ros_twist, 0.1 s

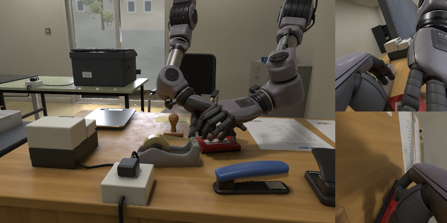R 385 -2 9, 53 37 -76, -62 78 -6, 68, tips 15 -3 123, 22 42 63, 5 117 124, -20 145 97, -45 123 84. L 422 11 49, 9 -50 -86, -70 59 -41, 63, tips 16 -8 124, 24 -86 126, 5 -86 125, -14 -86 122, -36 -86 109. Camera 1015 158 283, -87 -41 -28, -43 90 0

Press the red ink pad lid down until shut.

right_twist: {linear: {x: 0.000, y: 0.000, z: 0.000}, angular: {x: 0.00, y: 0.00, z: 0.00}}
right_gripper: {position: 0.052}
right_thumb: {thumb_x: 0.000, thumb_y: 0.000, thumb_z: 0.000}
right_index: {index_x: 0.000, index_y: 0.000, index_z: 0.000}
right_middle: {middle_x: 0.000, middle_y: 0.000, middle_z: 0.000}
right_ring: {ring_x: 0.000, ring_y: 0.000, ring_z: 0.000}
right_little: {little_x: 0.000, little_y: 0.000, little_z: 0.000}
left_twist: {linear: {x: -0.006, y: -0.002, z: -0.018}, angular: {x: 0.00, y: 0.00, z: 0.00}}
left_gripper: {position: 0.064}
left_thumb: {thumb_x: 0.000, thumb_y: 0.000, thumb_z: 0.000}
left_index: {index_x: 0.000, index_y: 0.000, index_z: 0.000}
left_middle: {middle_x: 0.000, middle_y: 0.000, middle_z: 0.000}
left_ring: {ring_x: 0.000, ring_y: 0.000, ring_z: 0.000}
left_little: {little_x: 0.000, little_y: 0.000, little_z: 0.000}
